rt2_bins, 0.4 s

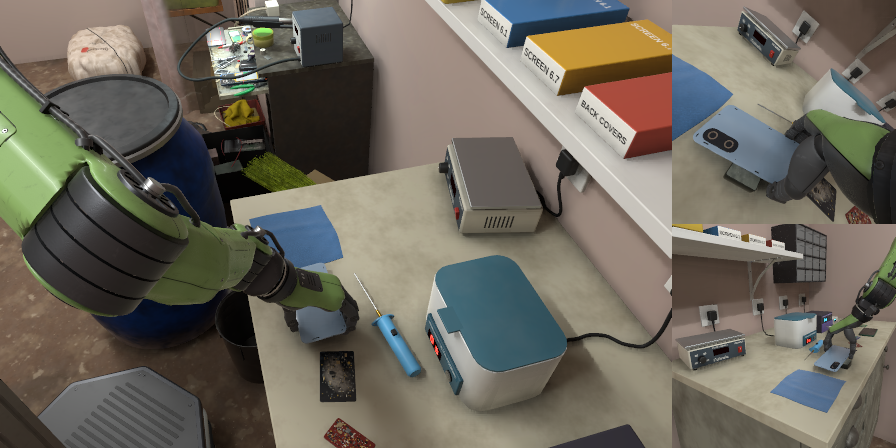R 256 -511 24, -2 0 -100, 69 -72 -1, 57, tips 15 10 124, 22 85 125, 4 79 125, -13 84 122. Camera -139 -774 728, 61 35 -71, 50 -87 0

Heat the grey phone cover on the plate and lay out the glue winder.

0 128 128 138 126 134 125 143 128 128 128 128 128 128 128 128 128 128 127 128
